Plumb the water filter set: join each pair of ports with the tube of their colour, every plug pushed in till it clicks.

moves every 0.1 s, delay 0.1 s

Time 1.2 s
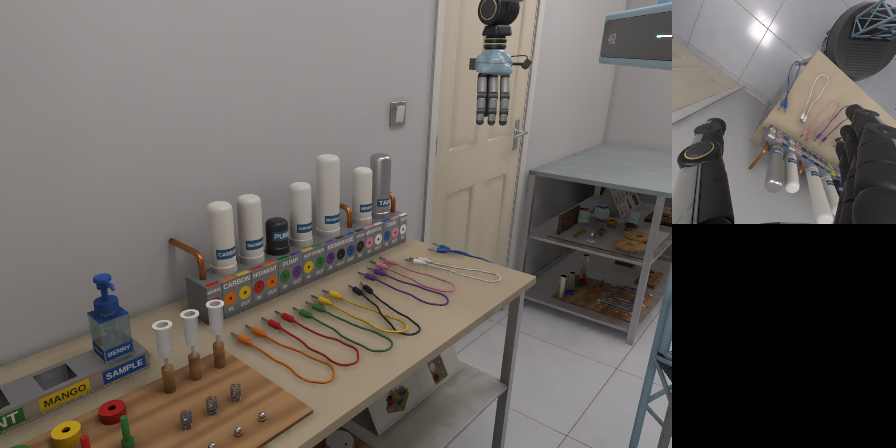C519 R608542629500600500482500402152t500408676i530590678m500590678r470590678e649390558

hold
Ri500503499r500503499
Ri500513494r500513494
Ri500520490r500520490
Ri500527483r500527483
Ri500521485r500521485
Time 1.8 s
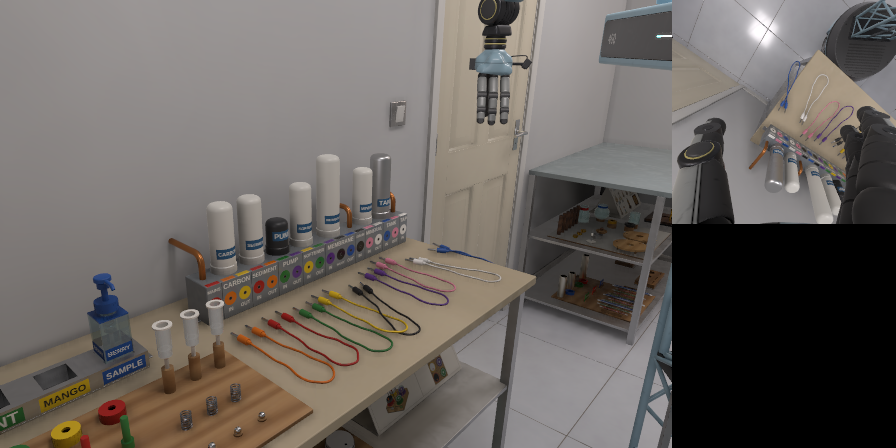C519 R608542629500600500482500402152t500408676i530606671m500590678r470606671e649390558

Ri500513490r500513490
Ri500507494r500507494
hold
Ri500501499r500501499
R488497497500498500500t500504500m500497500
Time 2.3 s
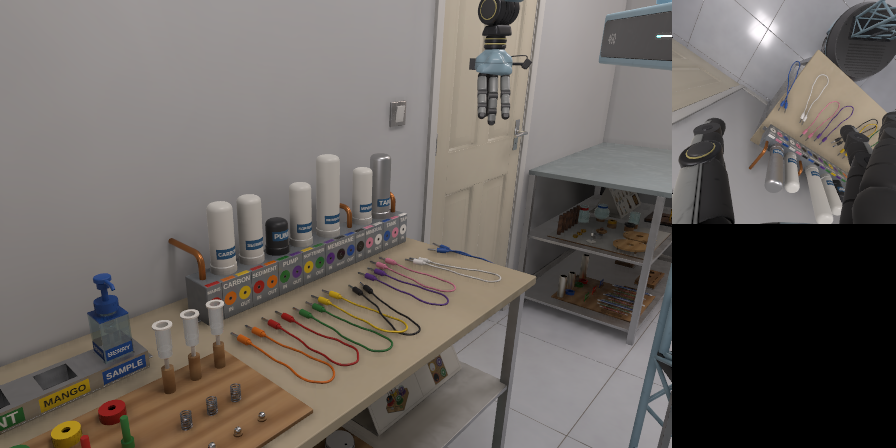C519 R608542629500600500482500402152t500407676i530624657m500590678r470624657e649390558

R469492493500495500500t500507500m500493500
R448487488500492500500t500510500m500490500
R433484485500490500500t500510499m500490499
R426482483500489500500t500509499m500490499
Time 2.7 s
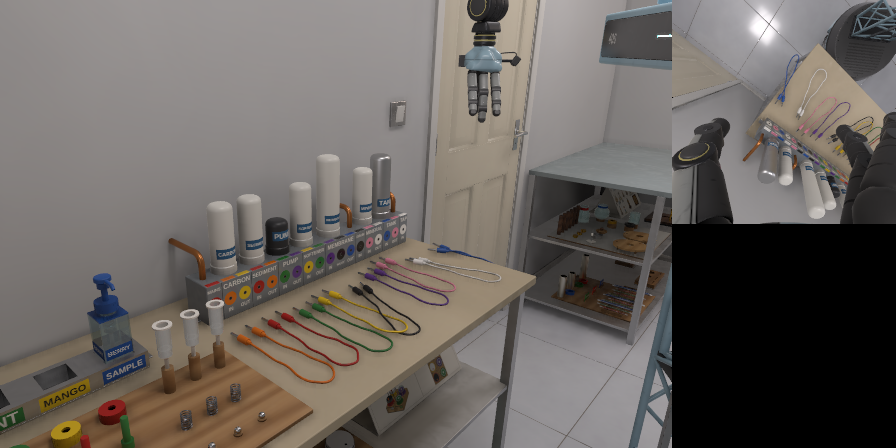C519 R597539626500600500489500401144t500415676i530625657m500582679r470625657e643389558

R425481483500488500500t500508500m500490500
R426481481500488500500t500507500m500490500
R427482477500488500500t500506500m500490500
R430482471500489500500t500507500m500489500
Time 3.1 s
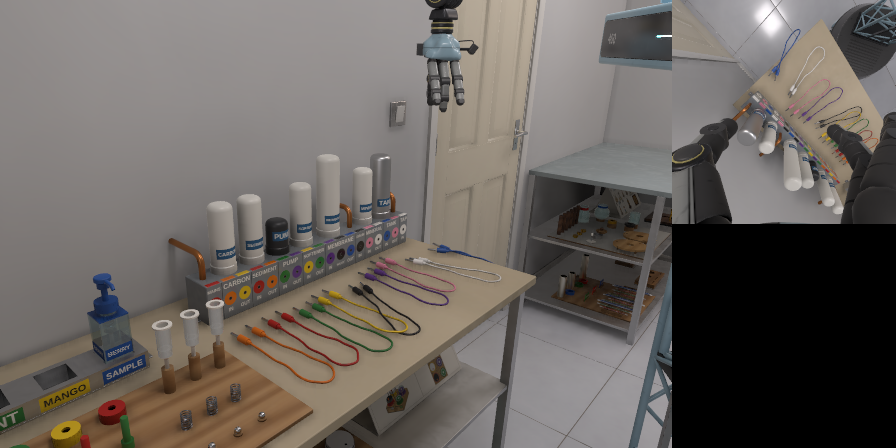C519 R565531619500600500506500400121t500425676i530625657m500569678r470625657e627387556

R431482467500489500500t500508500m500489500
R432482464500489500500t500508499m500489500
R432482464500488500500t500508500m500489500e467499491
R434482462500488500500t500508500m500489497
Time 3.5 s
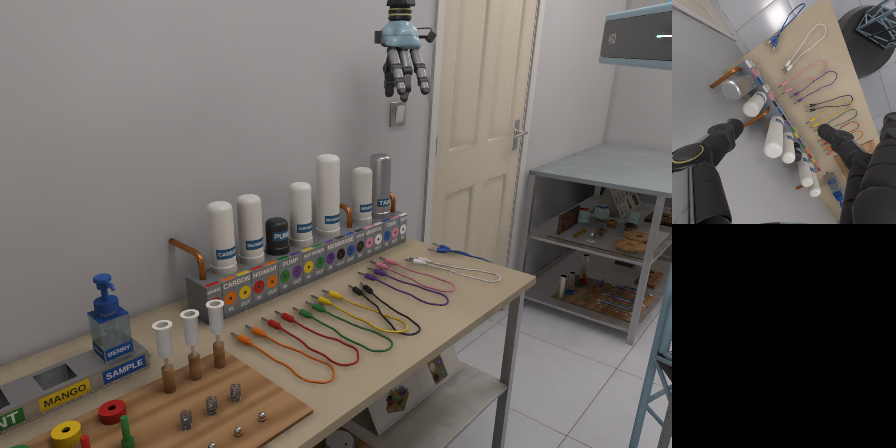C519 R536524606500600500522500402099t500433676i530625657m500556678r470625657e611385552

R436482461500489501500t500509500m500489492
R438482456500489501500t500510500m500489488
R441483451500489500500t500510500m500490486
R443483448500489500500t500509499m500490490
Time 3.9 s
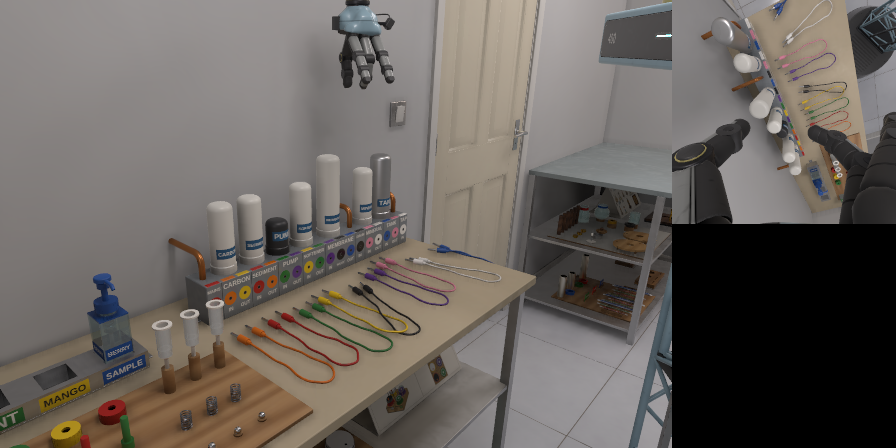C519 R509516589500600500538500408074t500443676i530625657m500540670r470625657e596384547

R444483446500489500500t500509494m500490495
R445483446500489501500t500510489m500490498
R446483445500489501500t500511485m500494499
R450483443500489500500t500510487m500496500e470503482
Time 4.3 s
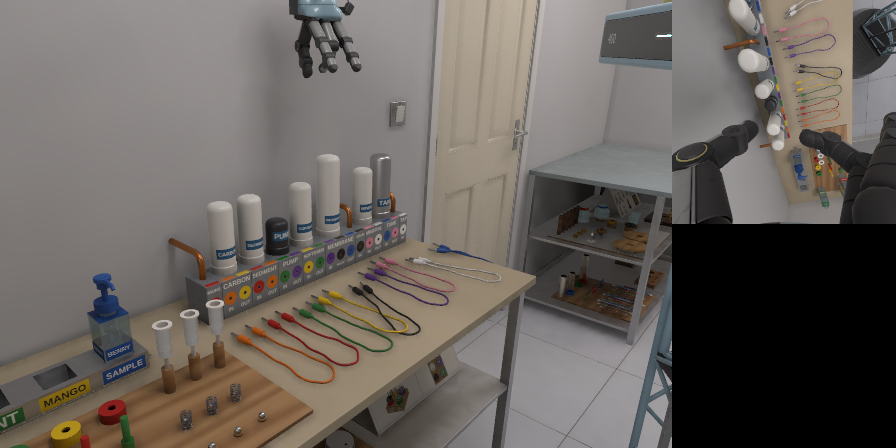C519 R485509566500600500553500415049t500455671i530625657m500528660r470625657e582383539

R454483439500490500500t500510492m500498500
R458484437500490500500t500508497
R459483434500489501500t500506500
R461483433500489500500t500505501
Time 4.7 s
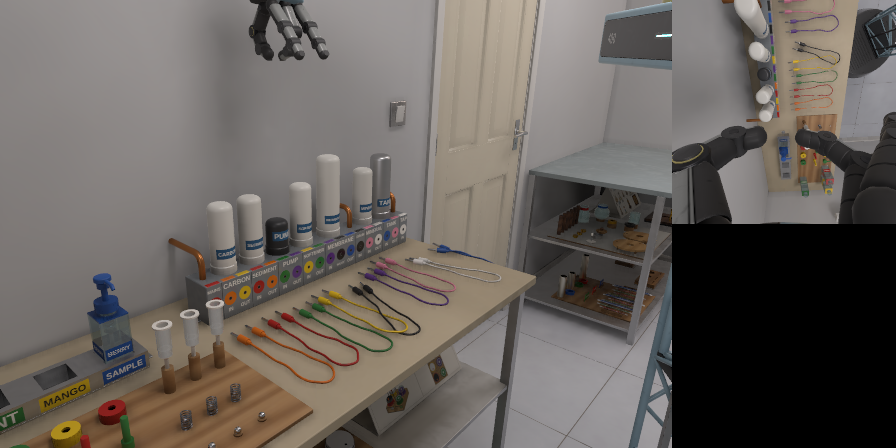C519 R465502541500600500565500424032t500468657i530625657m500524660r470625657e569384530

R462484433499490500500t500503500
R464484433499490500500t500506498i500496503m500492497r500496503
R466484432500489501500t500501500i500499500m500499500r500499500
R471484429500489501500t500502500i500501500m500497499r500501500e475504471
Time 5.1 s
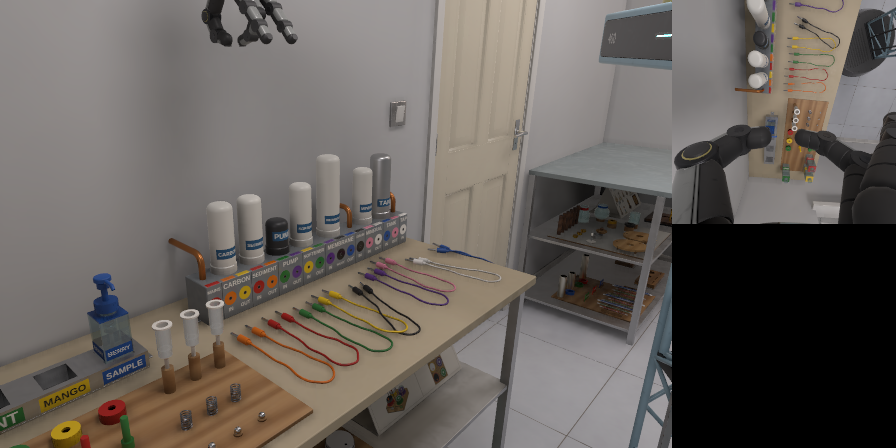C519 R448495513501600500576499435025t500473657i530624658m500522659r470624658e556385518

R477484426500490500500t500500501i500503498m500504502r500503498e478504471
R480484426500490500500m500503501
R481484426500490500500
R481485428500490501500
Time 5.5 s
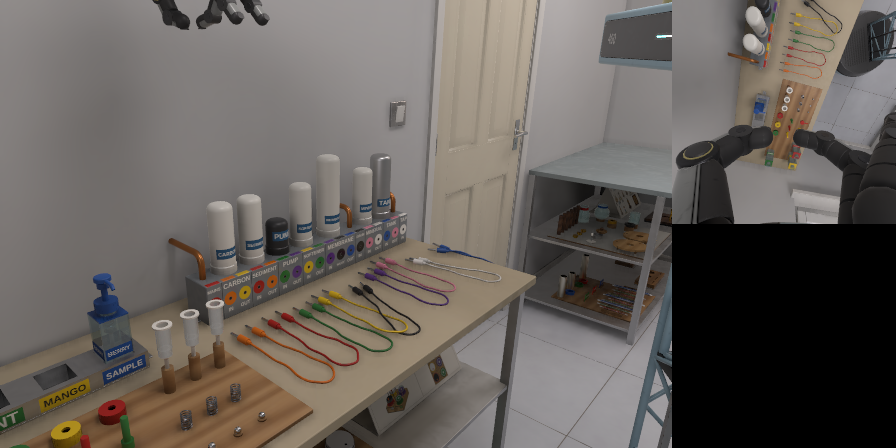C519 R438488482501600500586500448025t500474658i530625656m500522660r470625656e546386505

R483486432500491501500
R486488444499492500500
R490491458499494500500
R494495476
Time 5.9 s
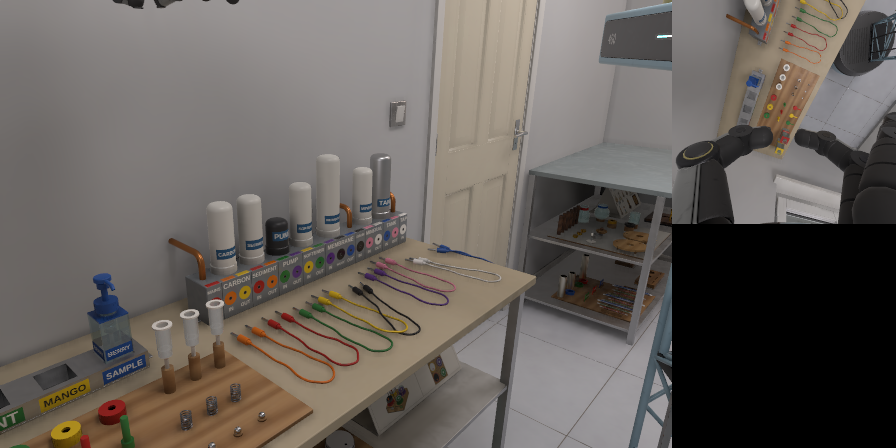C519 R430482453500600500592500460026t500474658i530625657m500523660r470625657e537388490

R497498491500499501500
hold
hold
hold
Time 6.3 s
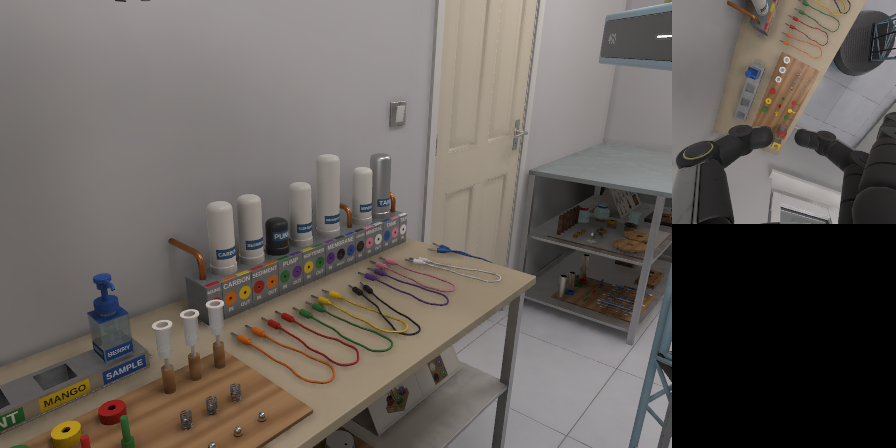C519 R429481447500600500593500463026t500474658i530625657m500523660r470625657e535389486

B498500495
B493500482
R501499502 B486500465
R502498504 B480501450
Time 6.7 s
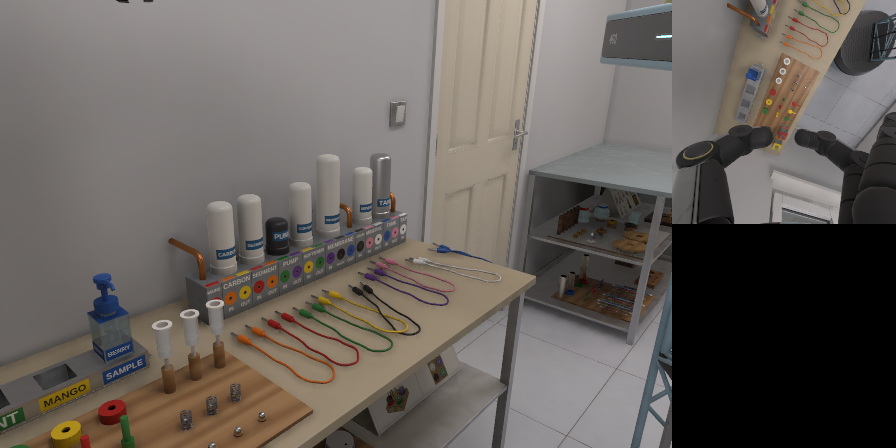C519 R429481451500600500592500461026t500474658i530625657m500523660r470625657e537389488

R503498504 B476501440
B475501437
B476501441
R499500499 B479501448
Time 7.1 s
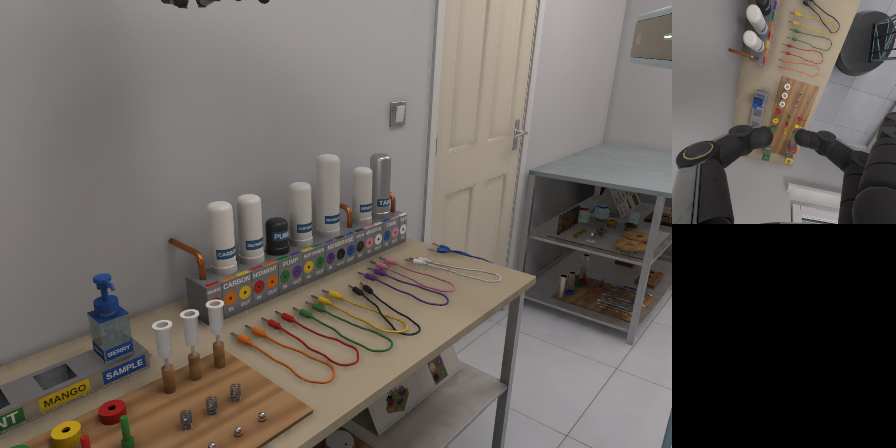C519 R442481485500600500585500447026t500474658i530625657m500523660r470625657e554389504

B484501461
R499501499 B491500478
R498501497
R497501496
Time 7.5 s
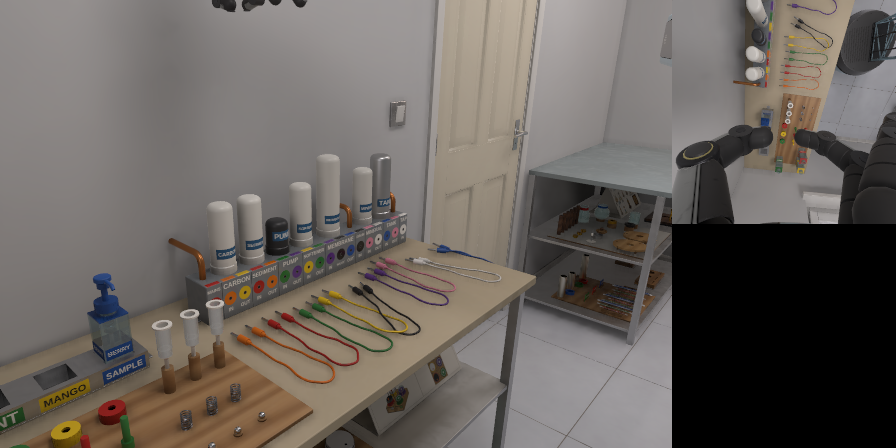C519 R455480509499600500578500437026t500474658i530625657m500523660r470625657e568389513

hold
hold
R502499501
hold
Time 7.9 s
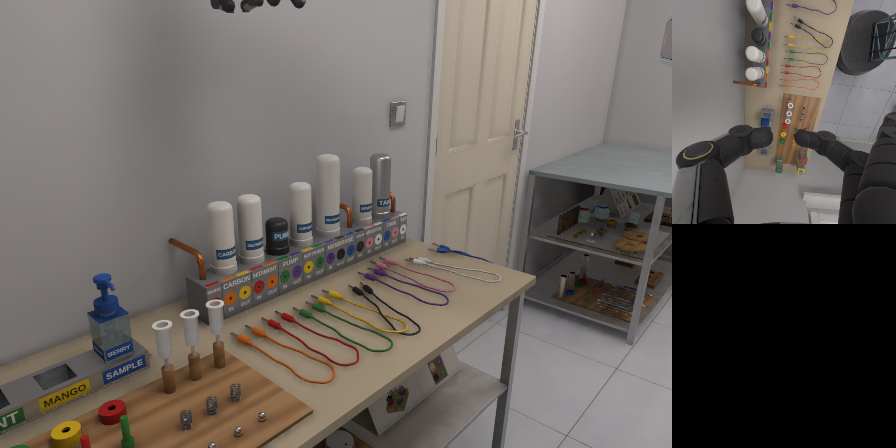C519 R454481507500600500578500437026t500474658i530625657m500523660r470625657e568389513

hold
hold
hold
hold
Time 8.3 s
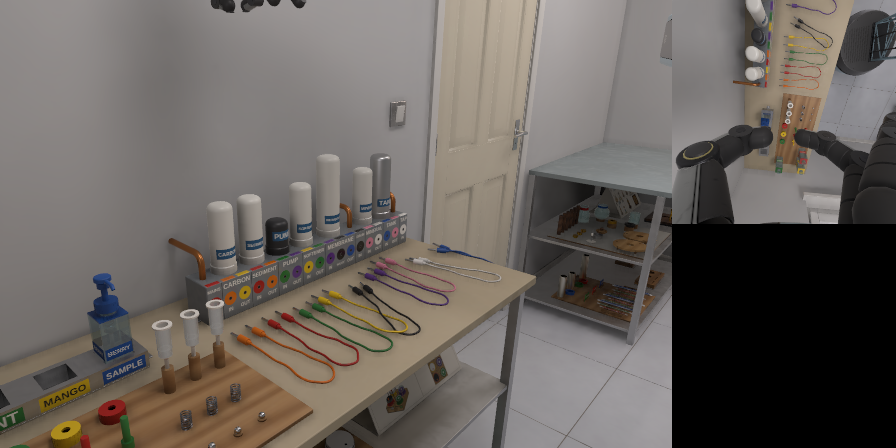C519 R454481507500600500578500437026t500474658i530625657m500523660r470625657e568389513

R500502500
R500507499e500507500
R500512500e500513500
R500517500e500518500
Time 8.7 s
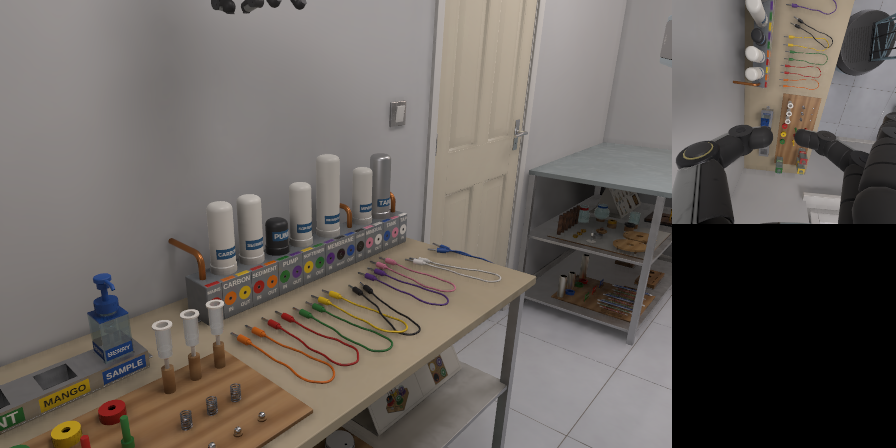C519 R454482507500600500578500437026t500474658i530625657m500523660r470625657e568390513

R500520500e500520500
R501525500e500523500
R500527500e500524500
R500526500e499523500
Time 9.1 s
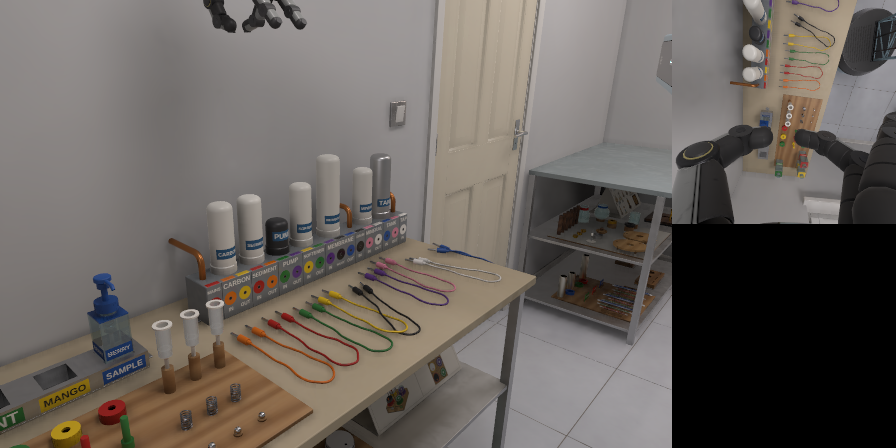C519 R454491507500600500578500437026t500474658i530625657m500523660r470625657e568399513

R500521500e500521500
R501519500e500520500
R501520500e500521500
R500522500e500522500
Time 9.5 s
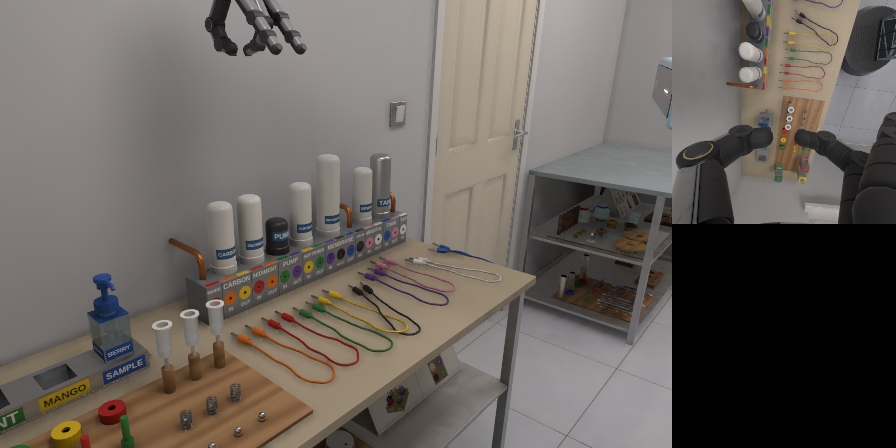C519 R454501507500600500578500437026t500474658i530625657m500523660r470625657e567408513

R500521500e500522500
R500521500e500522500
R500521500e500522500
R500521500e500521500
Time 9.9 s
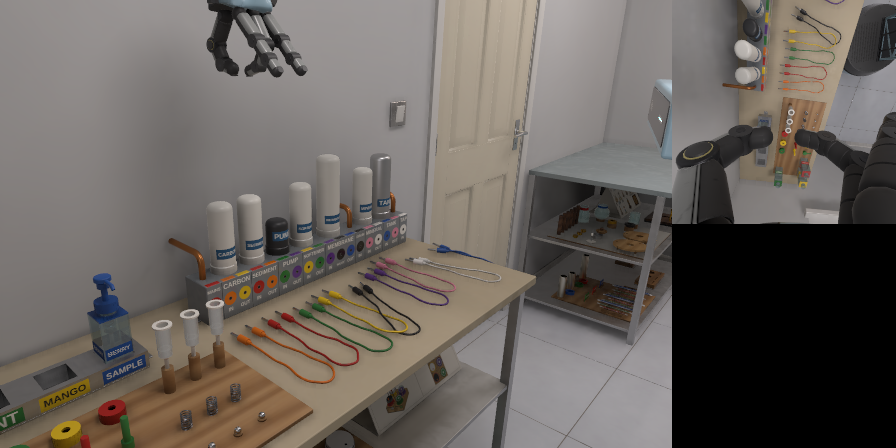C519 R454510507500600500578500437026t500474658i530625657m500523660r470625657e567417513

R500521500e500521500
R501521500e500521500
R501521501e500522500
R500521501e500522500
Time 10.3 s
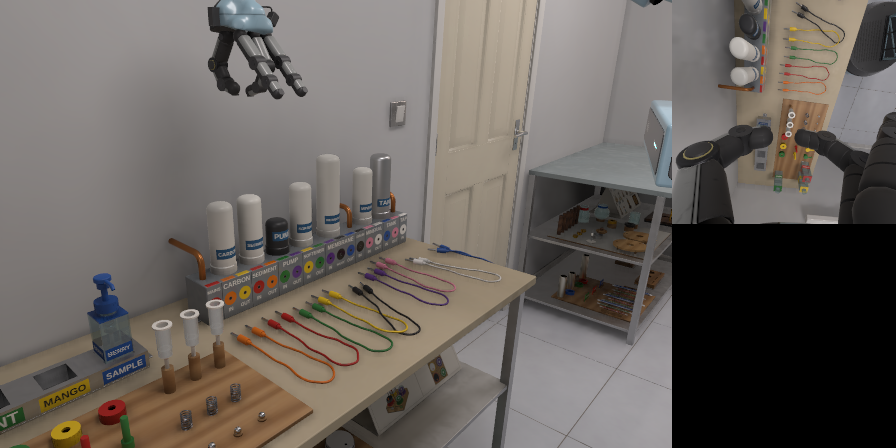C519 R454519507500600500578500437026t500474658i530625657m500523660r470625657e567426513

R500522500e500522500
R500522499e500522500
R500521500e500522500
R500521500e500522500
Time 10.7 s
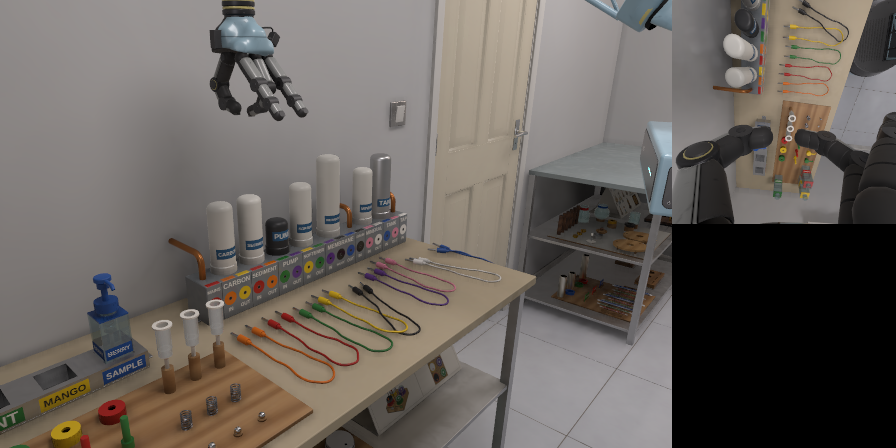C519 R454529507500600500578500437026t500474658i530625657m500523660r470625657e567436513

R500522500e500522500
R500520500e500521500
R500516500e501519499
R501510500e501514499
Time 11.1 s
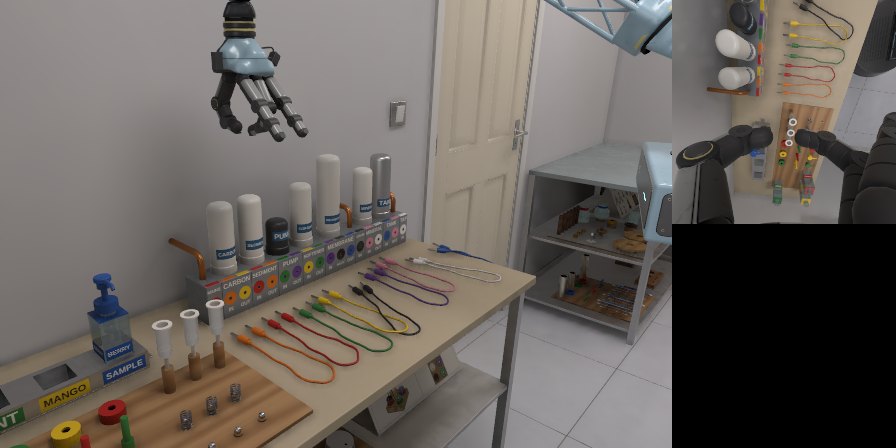C519 R454538507500600500578500437026t500474658i530625657m500523660r470625657e567445513

R501505500e501508500
hold
hold
hold
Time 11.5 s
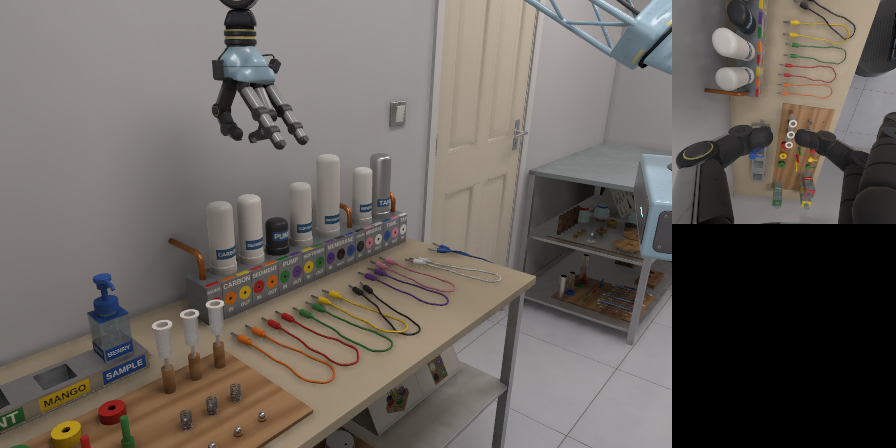C519 R454540507500600500578500437026t500474658i530625657m500523660r470625657e568449513

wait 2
R500502500
R500505500e500505500
R500510500e500510500
R500515500e500515499
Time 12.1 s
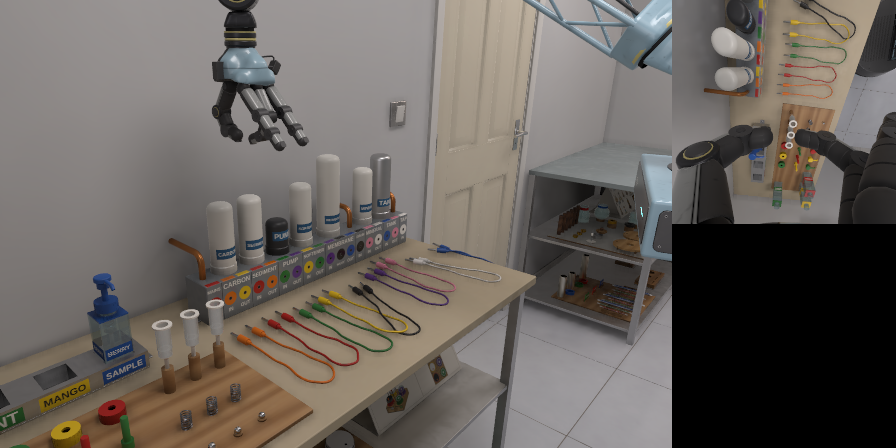C519 R454541507500600500578500437026t500474658i530625657m500523660r470625657e568450513

R500519500e500519500
R500523500e500522500
R500527500e499524501
R500525500e499523500
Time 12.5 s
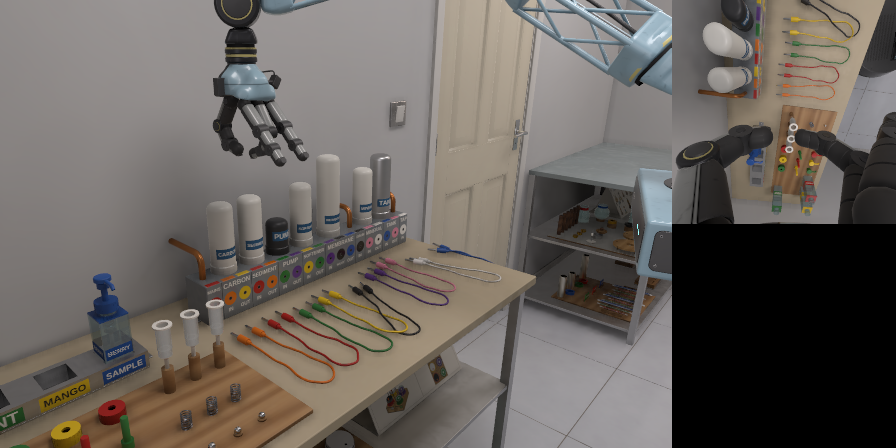C519 R454549507500600500578500437026t500474658i530625657m500523660r470625657e568457513

R500523500e500522500
R501521500e500521500
R501522500e500521500
R500520501e500521500
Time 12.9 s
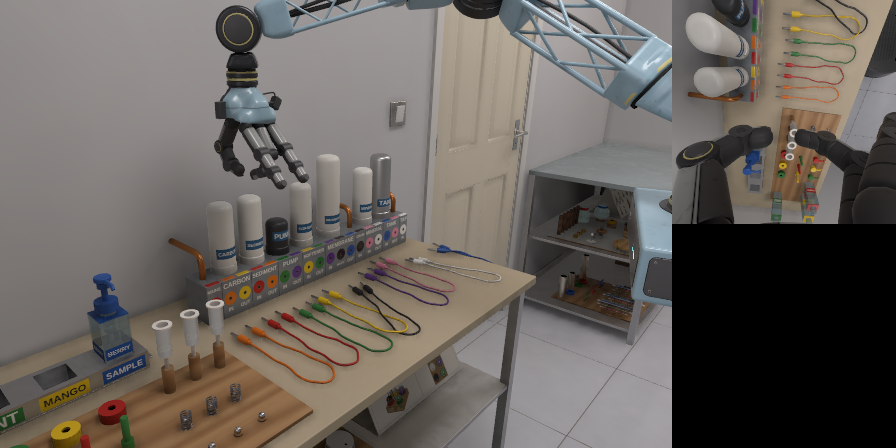C519 R454560507500600500578500437026t500474658i530625657m500523660r470625657e567467513

R500521500e500522500
R500522500e500522500
R500521500e500522500
R500521500e500522500
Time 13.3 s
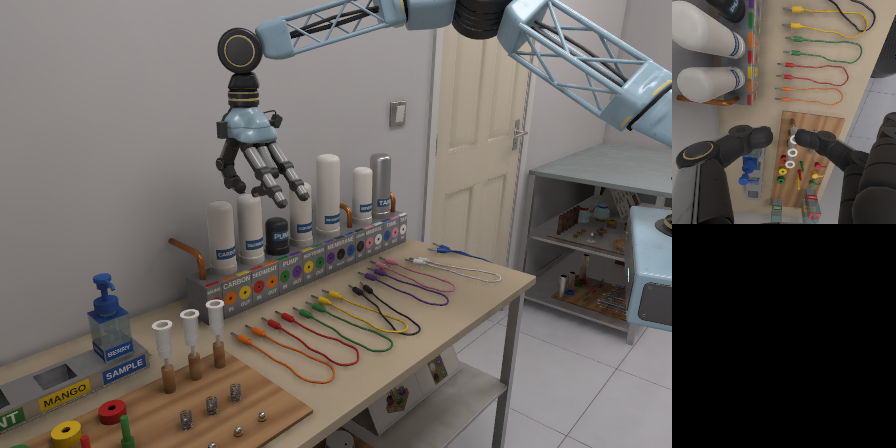C519 R454569507500600500578500437026t500474658i530625657m500523660r470625657e567476513

R500522500e500522500
R500522500e500521500
R500520500e500520500
R501520500e500520500
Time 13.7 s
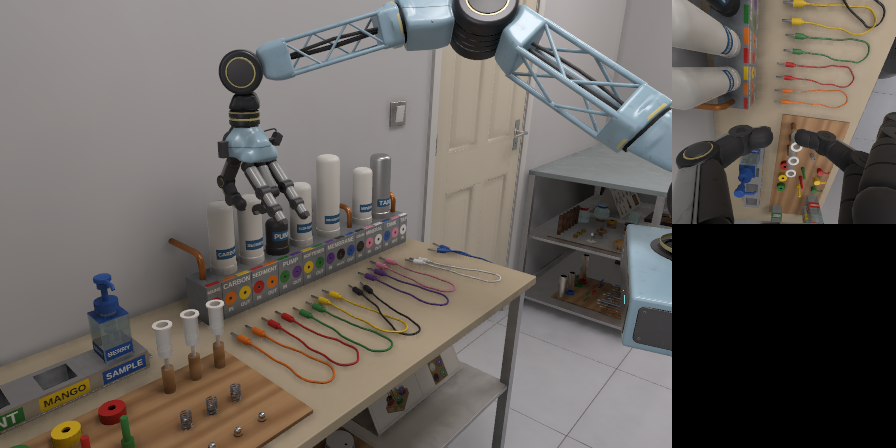C519 R454578507500600500578500437026t500474658i530625657m500523660r470625657e567485513

R501520500e500521500
R500521500e500522500
R500521500e500522500
R500522500e500522500
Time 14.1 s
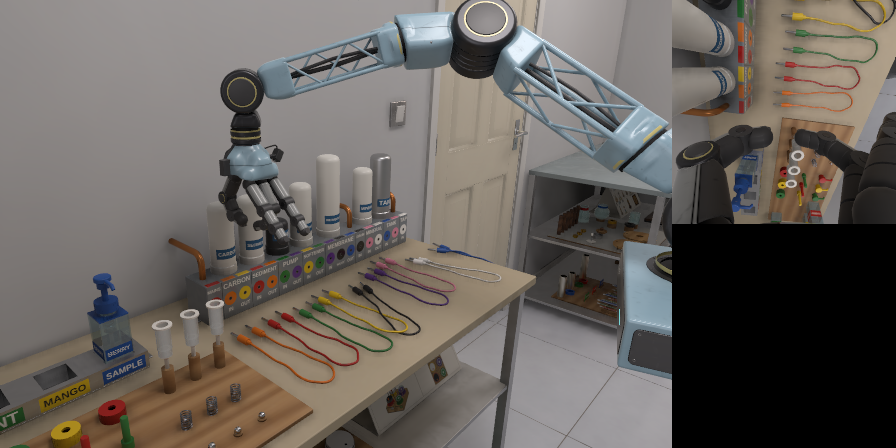C519 R454587507500600500578500437026t500474658i530625657m500523660r470625657e567494513

R500522500e500522500
R500521500e500521500
R500518500e500520500
R500513500e501518499
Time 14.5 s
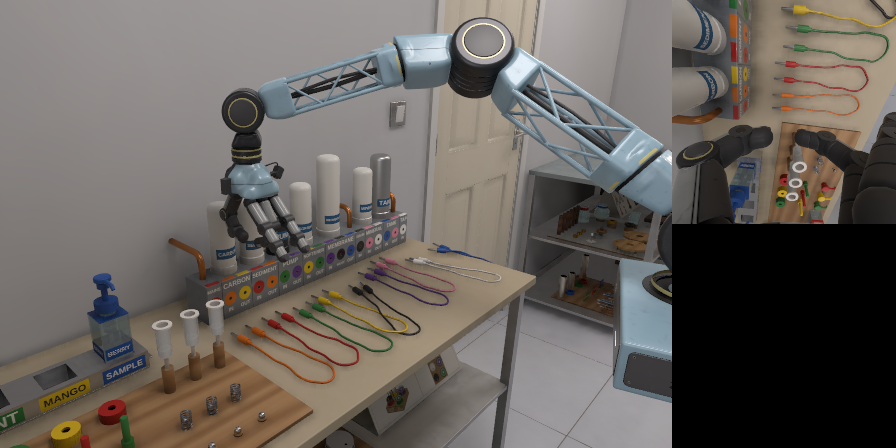C519 R454596507500600500578500437026t500474658i530625657m500523660r470625657e567503513

R500508500e501512499
hold
R500501500
hold
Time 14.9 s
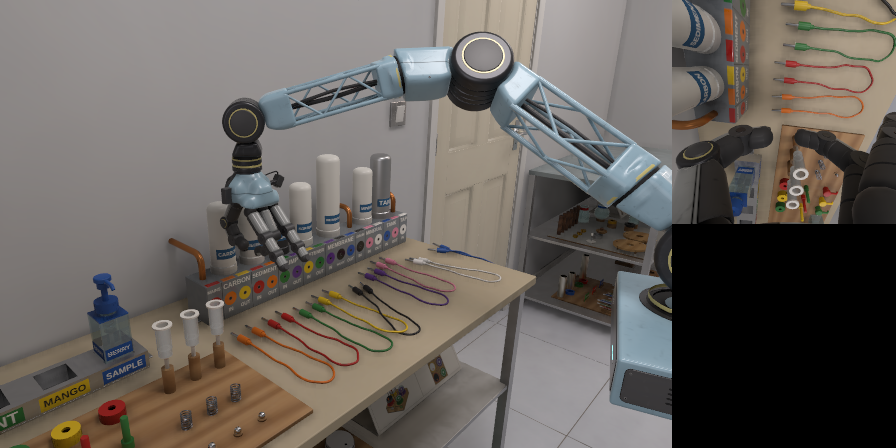C519 R454600507500600500578500437026t500474658i530625657m500523660r470625657e568508513

hold
hold
R501517499t500499500m500502500
R502536498t500495500m500505500
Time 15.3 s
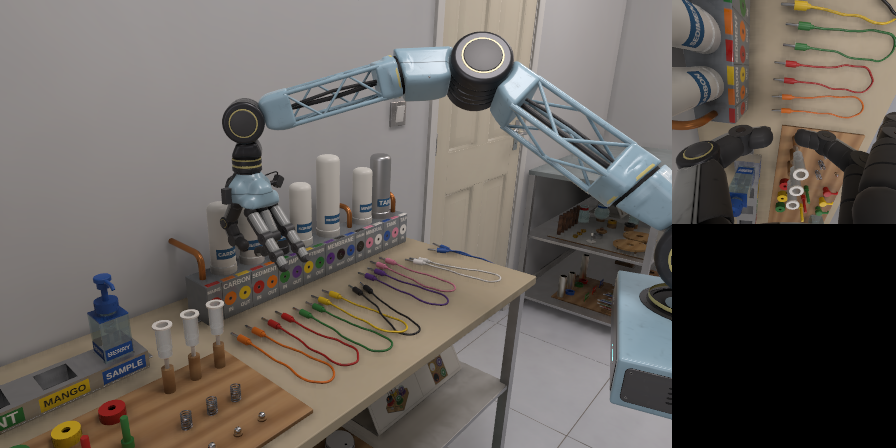C519 R454600507500600500578500437026t500474658i530625657m500523660r470625657e568508513

R502554497500501500500t500493500m500507500
R503561495m500505500
R504561495
R503555497
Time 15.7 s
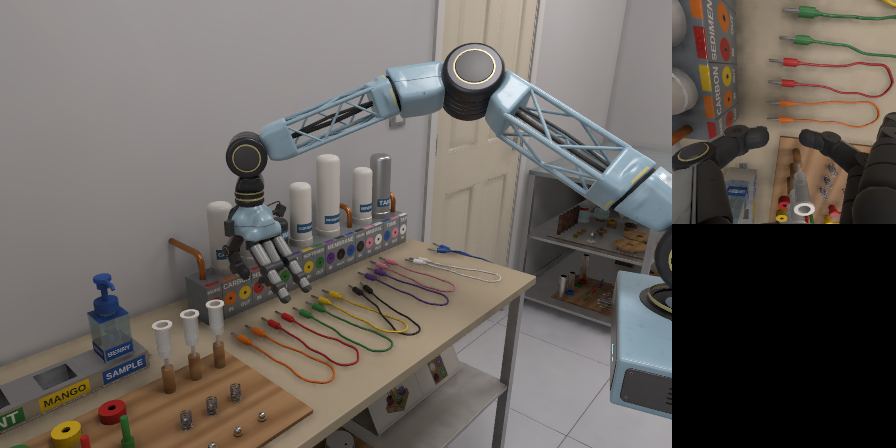C519 R455620506500600500577500436037t500469658i530625657m500529660r470625657e564515515

R501543498500501500500e492521506
R500531500
R500516500
R500505500
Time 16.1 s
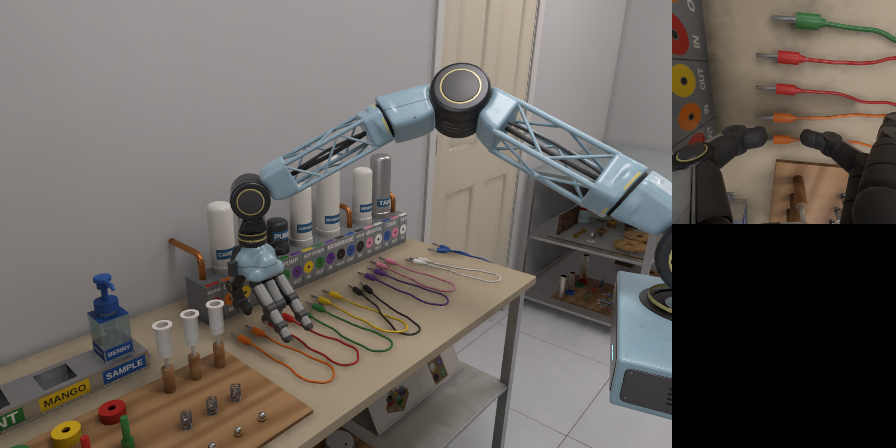C519 R455639505500600500576500436039t500468658i530625657m500530660r470625657e561523517

hold
hold
R499505501499499500500
R498511501499498500500
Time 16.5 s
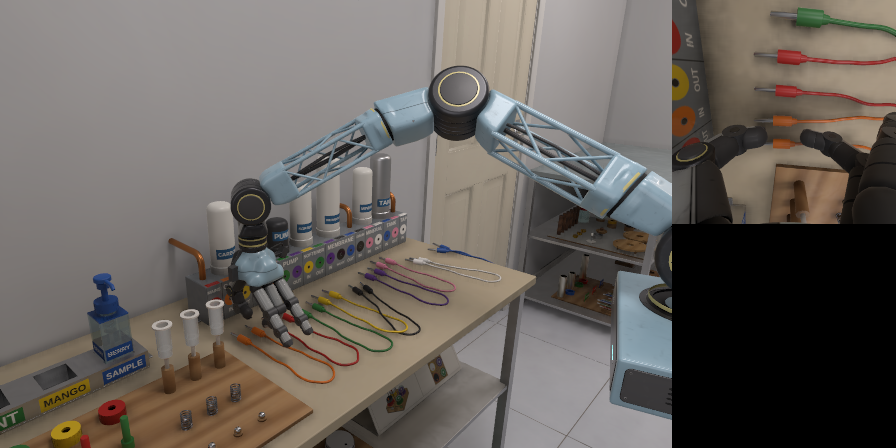C519 R455641505500600500577500436039t500468658i530625657m500530660r470625657e560524517

R498515501500498500500
R499513500t500504500m500498500
R500508500t500507500m500495500
R500505500m500495500
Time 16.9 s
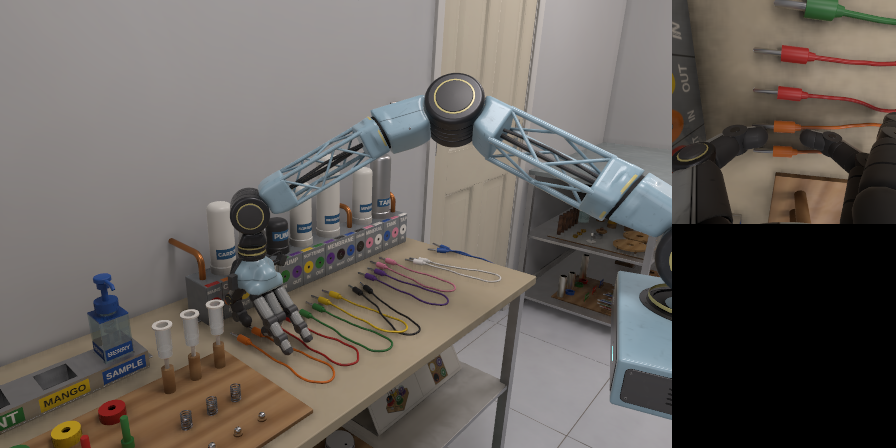C519 R455646505500600500578500437037t500469658i530625657m500529660r470625657e559527517

R500503500m500495500
Rm500495500
Rt500502500
Rt500503500m500496501
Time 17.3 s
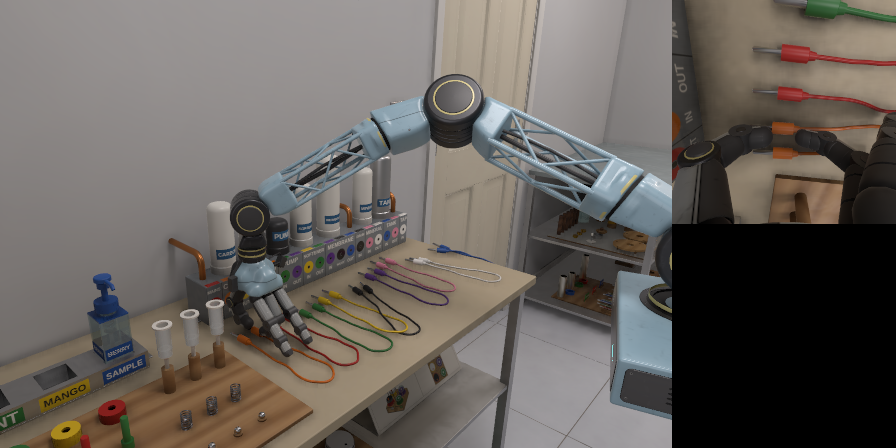C519 R455647505500600500578500437025t500474658i530625657m500523659r470625657e558528517

Rt500503500m500496501
R501502500t500499499
Rt500500499m500501501
Rt500503498i500498501m500497499r500498501
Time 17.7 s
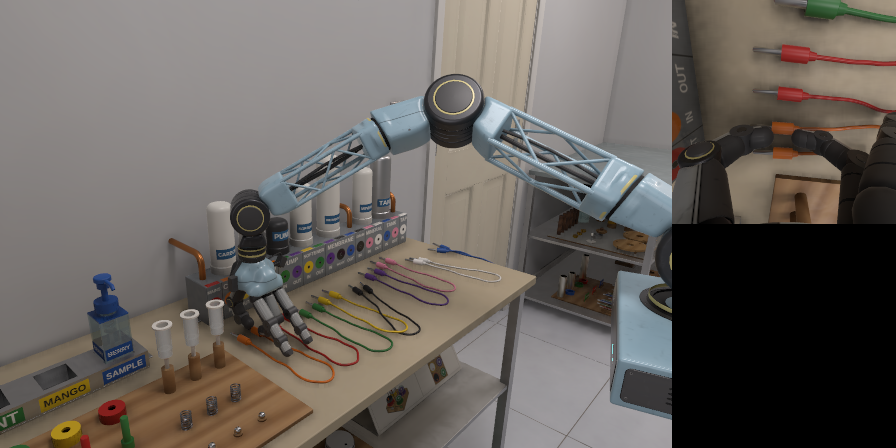C519 R455647505500600500578500437021t500475658i530625657m500519659r470625657e558528517

Rt500506497i500495505m500494497r500495505
Rt500507497i500493506m500491496r500493506
Ri500492506r500492506
Rt500508497i500492506m500490496r500492506
Ri500492506r500492506
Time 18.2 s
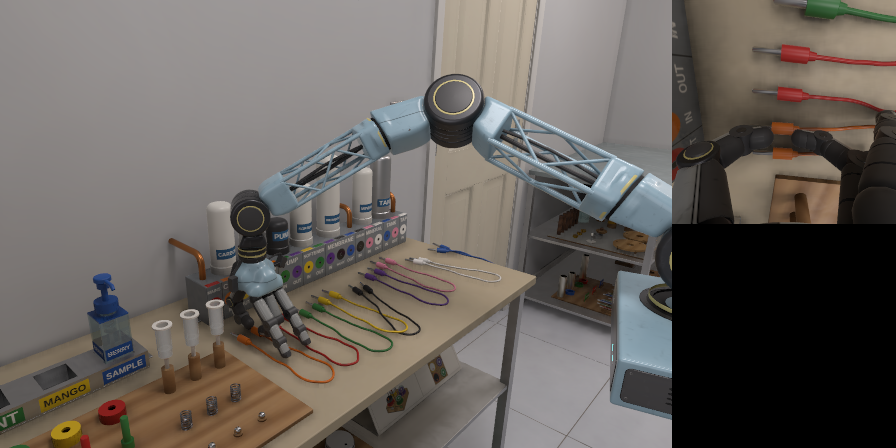C519 R455647505500600500578500437020t500475658i530618663m500519658r470618663e558528517

Ri500492505r500492505
Ri500492505r500492505
Ri500492505m500489496r500492505
Ri500492505r500492505
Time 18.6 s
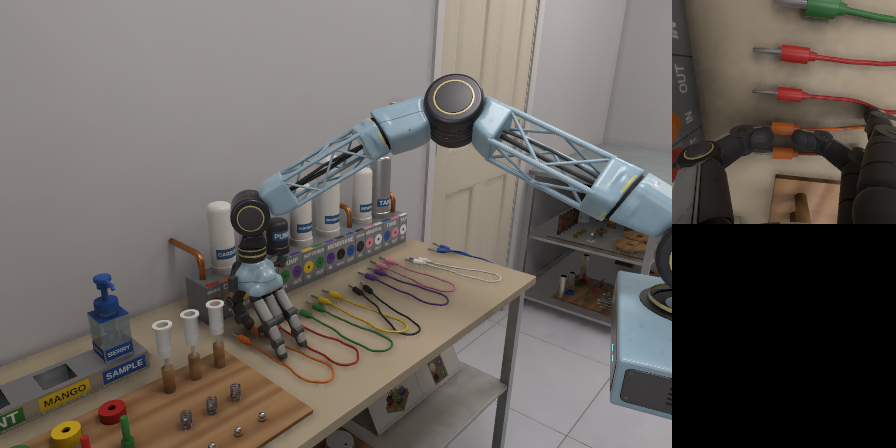C519 R455647505500600500578500437020t500475658i530608670m500519659r470607670e558528517

R504496501500503500500
R513482502500509500500
R522473507500517500500
R530478513499526500500
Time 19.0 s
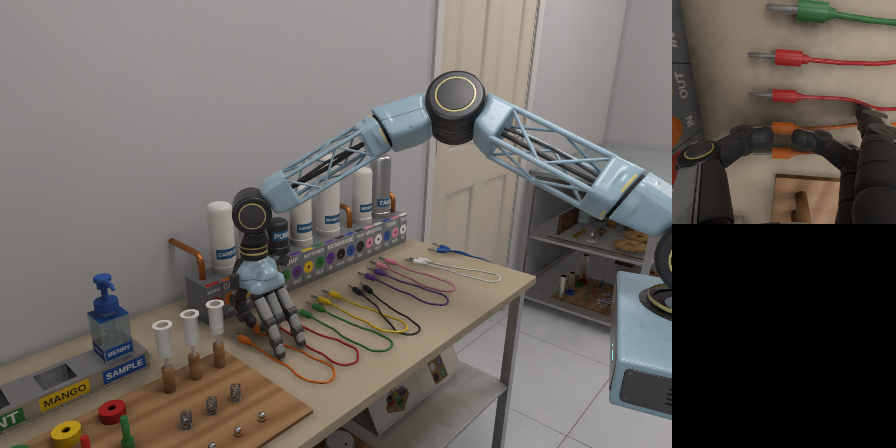C519 R457644506500600500574500433020t500476658i530601674m500519660r470600674e560524518

R534492518499532499500
R537499517498533499500
R540500513498533499500
R543501510499532499500
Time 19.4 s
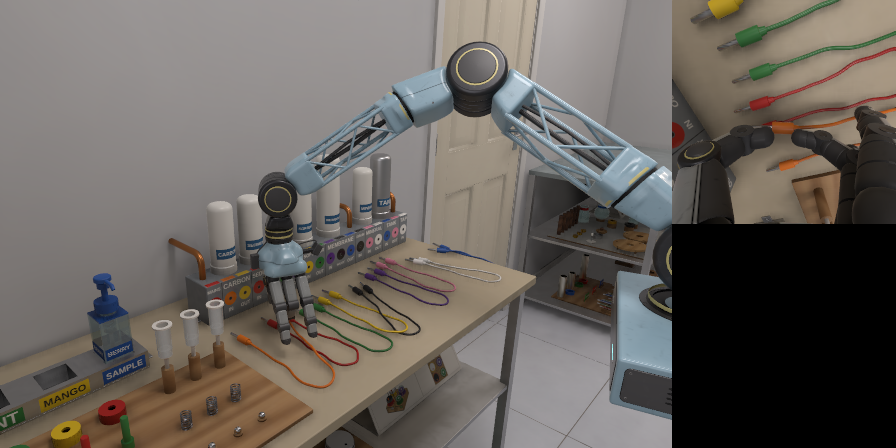C519 R471639512500600499540499408020t500476658i530600674m500519660r470600675e570511519

R545501505499531499500
R547500500499530499500
R549499499498529500500
R549500496498528500500
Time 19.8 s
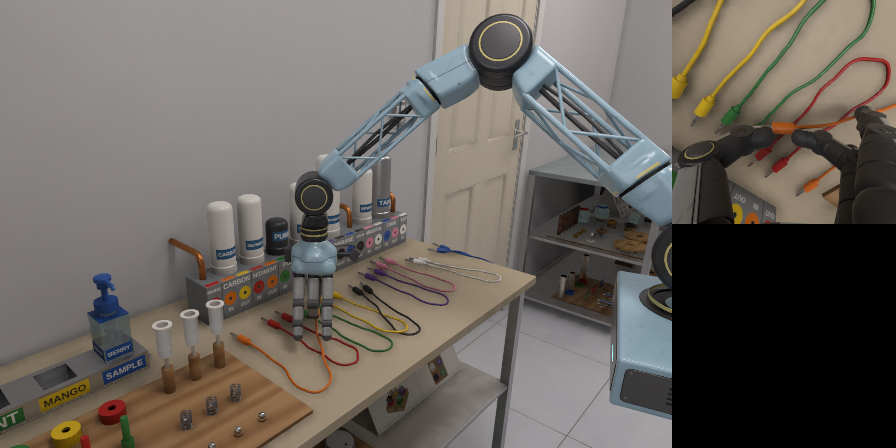C519 R490639514499600497494497400020t500476658i530600675m500519660r470600675e581498517

R550500493499527499500
R551500489499525499500
R551500482499522500500
R552500474499518500500
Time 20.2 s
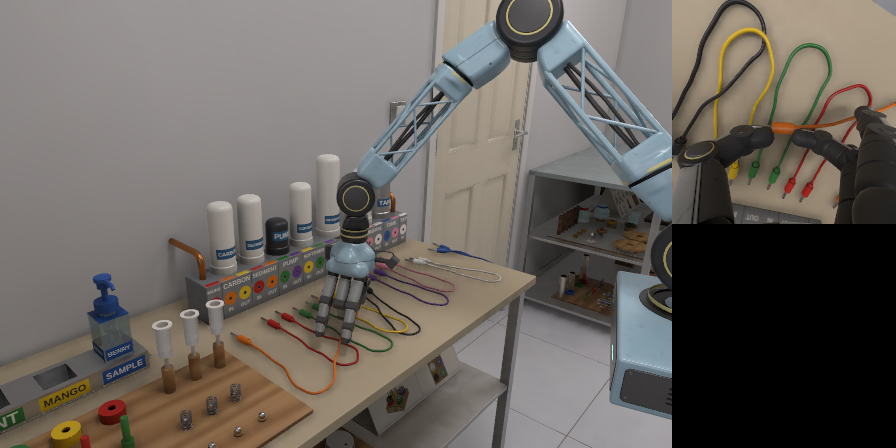C519 R511639511497600496455496411020t500476658i530600675m500519660r470600675e591485510

R550503468499514499500
R547508467499512499500
R540514472499509499500t500505498m500493497
R529519479499506499500t500501500m500499500
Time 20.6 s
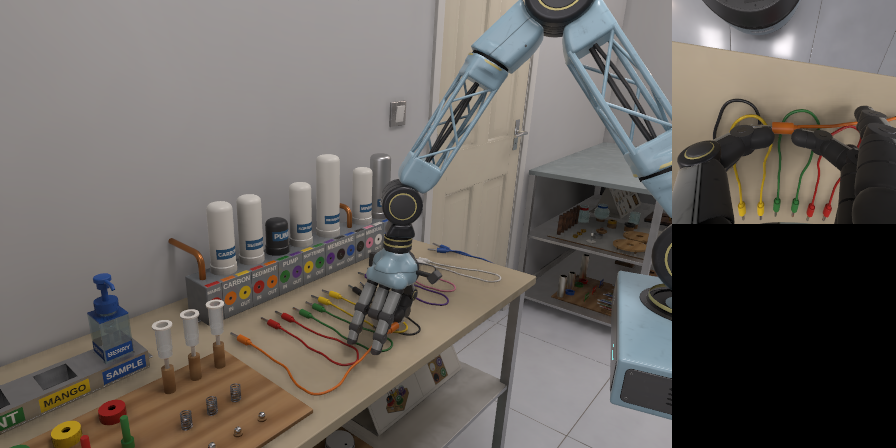C519 R532641499496600496435494424020t500476658i530600675m500519660r470600675e598475500

R517518487500504499500t500499500m500501500
R507510494
R501502498500500500500t500498500m500502500
R500502500t500498500
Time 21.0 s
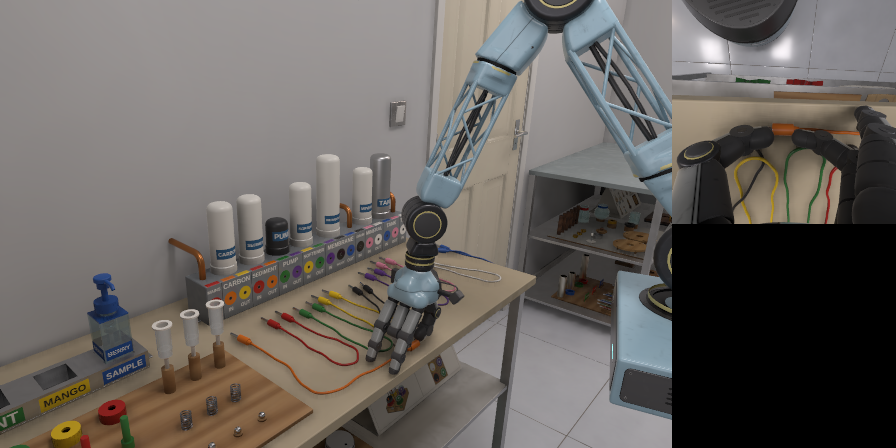C519 R540647493496600497430495429021t500475657i530600675m500520660r470600675e595475496

Rt500494501m500506501
Rt500489501i500512493m500511501r500512493
Rt500488501i500518488m500513501r500515491
Rt500490501i500517488m500511500r500514491
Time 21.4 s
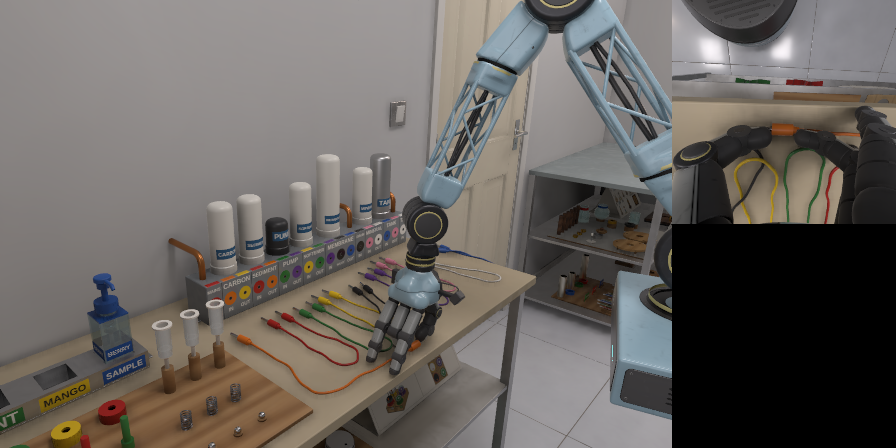C519 R541647493496600496430495428030t500472657i530603673m500525660r470602673e595475496

Rt500492502i500513490m500506500r500509493
Rt500495502i500508493r500506495
Rt500497502i500505496m500501501r500505496
Rt500499502i500502498r500506495
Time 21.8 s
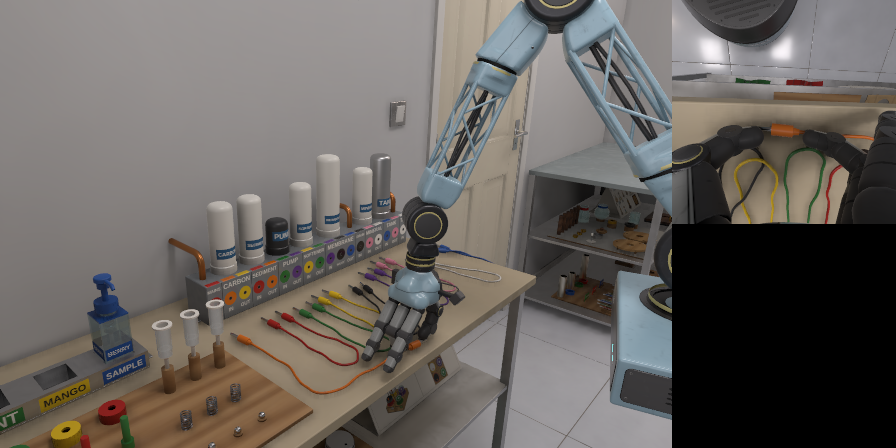C519 R541647493496600496430495428047t500463657i530623659m500533659r470615665e595475496

Rt500501501i500504496m500500501
Rt500502501m500499501r500505496
Rt500502501i500504496m500498501r500505496
Rt500502502r500505496
